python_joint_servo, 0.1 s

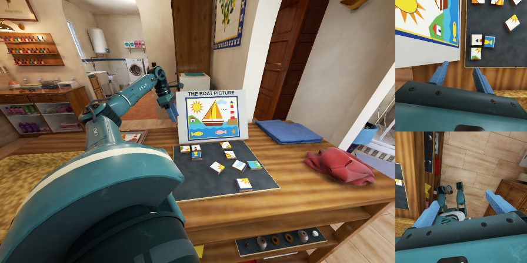R joints 161 37 -125 90 -38 106 -136, 357 -214 398, 0 0 -100, 0 -100 0, 110. L joints 88 97 -68 67 -81 101 -63, 322 662 173, 26 -18 -95, -60 -80 -1, 58. Torso joints 351. Base. Head 57 30. Camera 79 76 444, 47 73 -50, 84 -55 0
right.servo_j([2.815, 0.642, -2.175, 1.578, -0.657, 1.854, -2.379])
right.gripper.move(0.110)
left.servo_j([1.540, 1.685, -1.179, 1.176, -1.414, 1.760, -1.093])
left.gripper.move(0.058)
torso.move(0.351)
base.move(0.000, 0.000, 0.000)
head.move(0.994, 0.523)

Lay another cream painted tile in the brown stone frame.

left.servo_j([1.525, 1.536, -1.156, 1.142, -1.425, 1.823, -1.264])
